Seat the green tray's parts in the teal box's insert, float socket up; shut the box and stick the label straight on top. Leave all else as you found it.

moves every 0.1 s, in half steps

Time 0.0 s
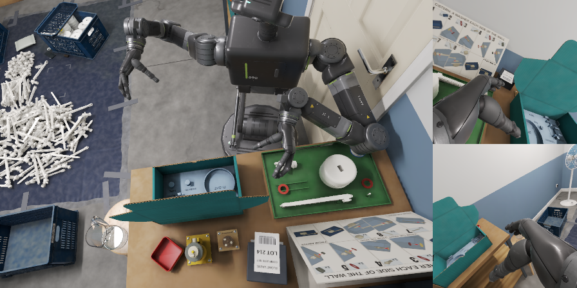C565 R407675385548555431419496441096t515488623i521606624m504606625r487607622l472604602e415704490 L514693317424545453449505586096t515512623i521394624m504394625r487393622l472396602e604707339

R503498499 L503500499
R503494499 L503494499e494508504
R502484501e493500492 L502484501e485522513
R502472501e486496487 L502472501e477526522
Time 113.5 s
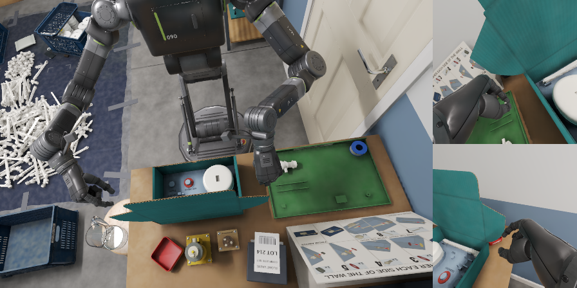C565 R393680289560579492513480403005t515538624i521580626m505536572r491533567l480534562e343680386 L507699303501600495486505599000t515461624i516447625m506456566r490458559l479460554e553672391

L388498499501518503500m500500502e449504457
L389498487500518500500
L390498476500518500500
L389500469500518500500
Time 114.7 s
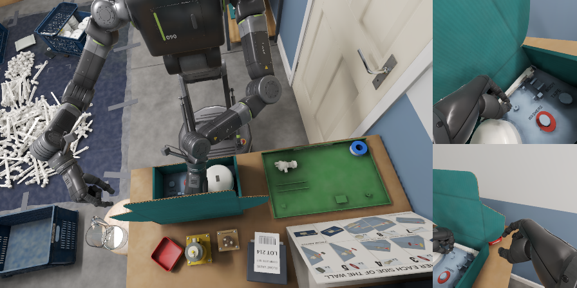C565 R392680289560579492513480403005t515538624i521580626m505536572r491533567l480534562e343680386 L453717295500600495514505599000t515461624i517448626m506456567r490459559l479460554e516677375

L501534503t501494499i501506498l500499499
Lt501496499i501505498m500501500r499500500
Lm500500501r500501501l501500501
Lt501495498r500501502
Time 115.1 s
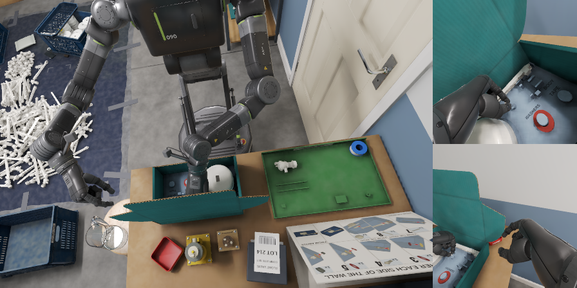C565 R392680289560579492513480403005t515538624i521580626m505536572r491533567l480534562e343680386 L453721295499600495514505599000t515461625i517448625m506456567r490458559l479459553e515679376

Lm500500501l501501501
hold
hold
L505498502
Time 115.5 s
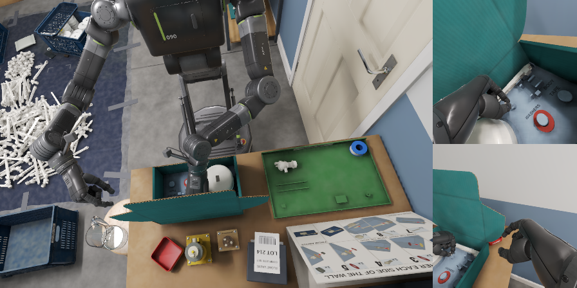C565 R392680289560579492513480403005t515538624i521580626m505536572r491533567l480534562e343680386 L453721295499600495514505599000t515461624i517448625m506456567r490459560l479460554e515679376

hold
hold
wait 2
L499500502
L498504504
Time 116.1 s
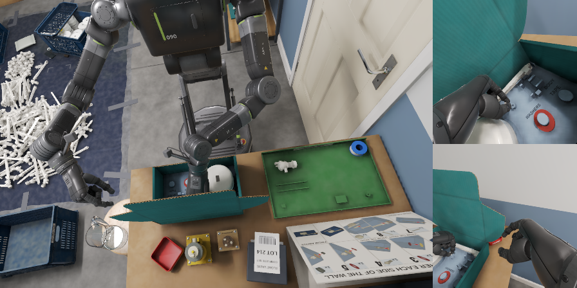C565 R392680289560579492513480403005t515538624i521580626m505536572r491533567l480534562e343680386 L453721295499600495514505599000t515461624i517448625m506456567r490459560l479460554e516679376

L498506504
L499506502
L501506503
L501506503
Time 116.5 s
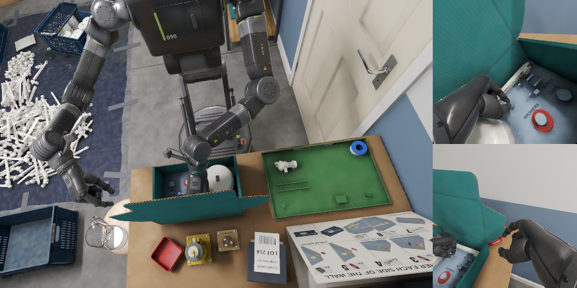C565 R392680289560579492513480403005t515538624i521580626m505536572r491533567l480534562e343680386 L453723295499600495514505599000t515461624i517448625m506456567r490459560l479460554e515680377

L501506503
L501504503
L501506503
L501506503
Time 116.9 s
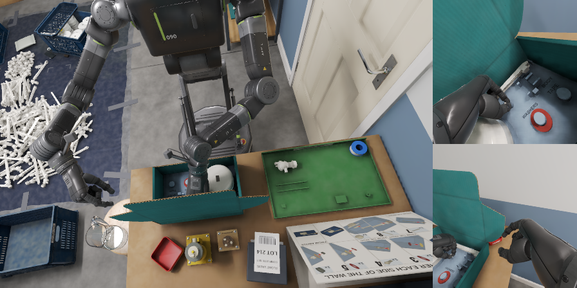C565 R392680289560579492513480403005t515538624i521580626m505536572r491533567l480534562e343680386 L453724295499600495514505599000t515461624i517448625m506456567r490459560l479460554e515680377

hold
hold
hold
Lt501497499i500502499
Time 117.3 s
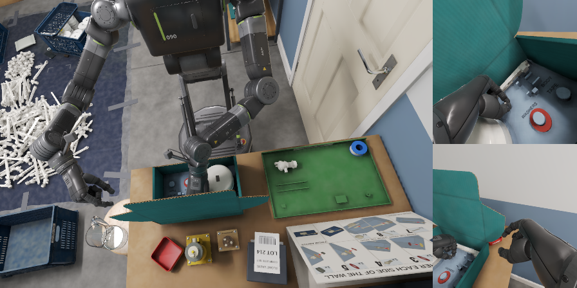C565 R392680289560579492513480403005t515538624i521580626m505536572r491533567l480534562e343680386 L453725295499600495514505599000t515461624i517448625m506456567r490459560l479460554e514680377

Lt500499500i500501500
Lt500501500i500499500
Lt500502500i500499500
Lt500503500i500498500
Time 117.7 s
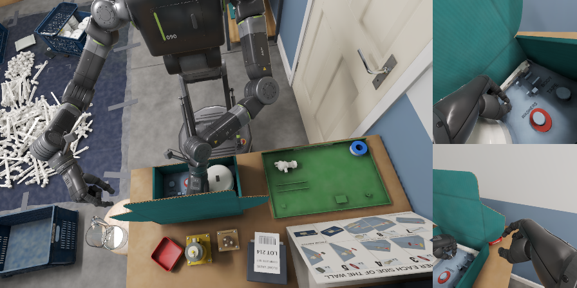C565 R392680289560579492513480403005t515538624i521580626m505536572r491533567l480534562e343680386 L453725295499600495514505599000t515463624i517447626m506456567r490459560l479460554e514680377

Lt500503500i500497500
Lt500506500i499492500m500500503r500500502l500500502
Lt500504500m500500502r500501503l500501504
Lt500503500i499494500m500500502r500501504
